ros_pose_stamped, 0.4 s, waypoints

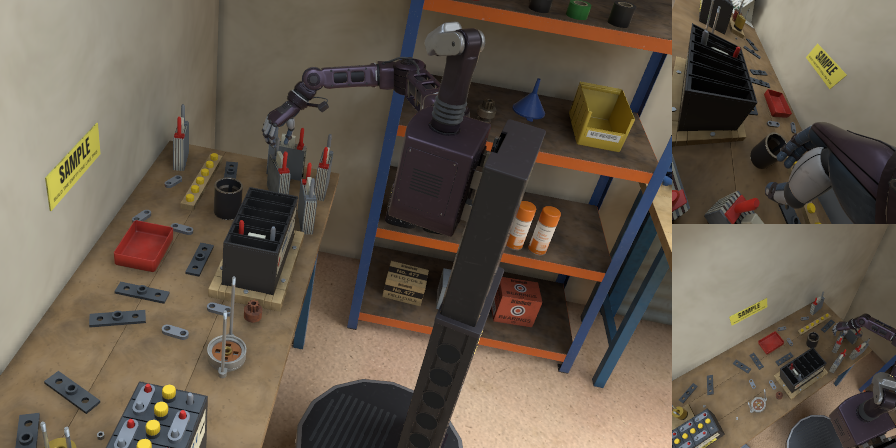R 534 -242 1001, 0 0 -100, 57 82 0, 28, tips 13 19 105, 17 60 106, 3 59 105, -10 60 102, -23 62 92. Base. Camera -167 1325 2011, 24 -77 -59, -91 -39 13
pose: {position: {x: 0.5345, y: -0.2418, z: 1.0014}, orientation: {x: -0.301, y: -0.954, z: -0.001, w: 0.002}}
gripper: {position: 0.0276}
thumb: {thumb_x: 0.0126, thumb_y: 0.0193, thumb_z: 0.1046}
index: {index_x: 0.0174, index_y: 0.0596, index_z: 0.1056}
middle: {middle_x: 0.0031, middle_y: 0.0593, middle_z: 0.1054}
ring: {ring_x: -0.0104, ring_y: 0.0600, ring_z: 0.1023}
little: {little_x: -0.0235, little_y: 0.0619, little_z: 0.0920}
base: {forward: 0.0000, left: 0.0000, turn_left: 0.000}

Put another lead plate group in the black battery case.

pose: {position: {x: 0.5515, y: -0.2900, z: 0.9860}, orientation: {x: -0.377, y: -0.926, z: 0.002, w: 0.002}}
gripper: {position: 0.0274}
thumb: {thumb_x: 0.0127, thumb_y: 0.0195, thumb_z: 0.1047}
index: {index_x: 0.0172, index_y: 0.0597, index_z: 0.1055}
middle: {middle_x: 0.0031, middle_y: 0.0594, middle_z: 0.1053}
ring: {ring_x: -0.0104, ring_y: 0.0601, ring_z: 0.1023}
little: {little_x: -0.0234, little_y: 0.0621, little_z: 0.0920}
base: {forward: 0.0001, left: 0.0000, turn_left: 0.000}
